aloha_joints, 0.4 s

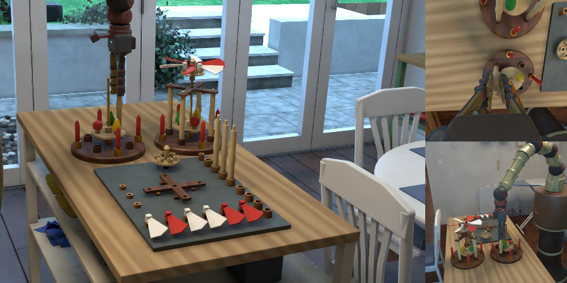R joints -24 46 22 64 0 47 35, 694 296 982, 0 0 -100, -19 -98 0, 14. Torso joints 381. Base. Camera -308 -1543 1561, 56 75 -33, 81 -58 5
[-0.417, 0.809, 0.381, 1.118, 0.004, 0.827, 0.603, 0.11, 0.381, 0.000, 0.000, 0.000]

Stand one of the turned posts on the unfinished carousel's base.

[-0.415, 0.824, 0.387, 1.113, 0.004, 0.811, 0.602, 0.07, 0.381, 0.000, 0.000, 0.000]
